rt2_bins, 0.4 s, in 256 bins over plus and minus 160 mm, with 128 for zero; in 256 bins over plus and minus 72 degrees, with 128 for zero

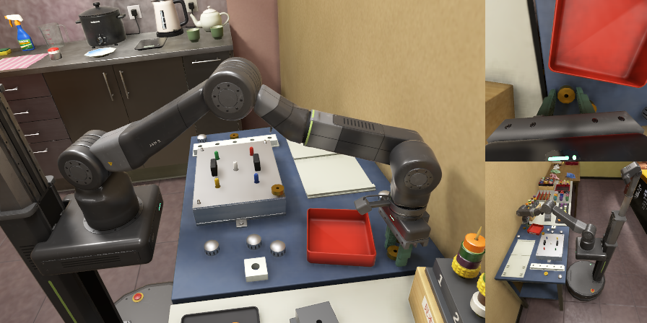R 747 -262 10, 0 0 -100, -5 100 0, 39. Base. Camera 438 -750 608, 0 84 -54, 99 -7 -10

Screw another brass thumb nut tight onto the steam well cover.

0 128 127 128 128 127 128 255 128 128 128
